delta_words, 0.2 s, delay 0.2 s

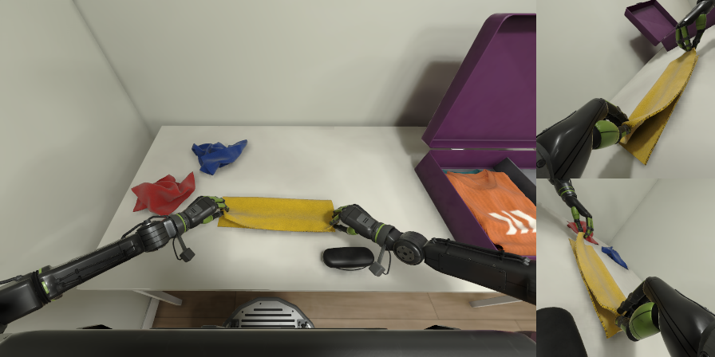R 220 622 300, -31 88 36, -61 -47 64, 0, tips 17 32 124, 21 49 125, 3 46 125, -12 47 121, -28 49 109. L -162 622 329, 31 89 34, -58 46 -67, 0, tips 17 -57 121, 21 -70 127, 4 -61 123, -13 -60 122, -27 -62 109. Base. Head 0 52. Camera 676, 0 79 62, 100 0 0

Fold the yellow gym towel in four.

R left 1 down 24 away 2 tipaway 0t503537482i497478489m502491494r500500500l500500500 L right 1 down 22 away 3t503472482i500527491m500503499r500500500l500500500 B500500500 E499500
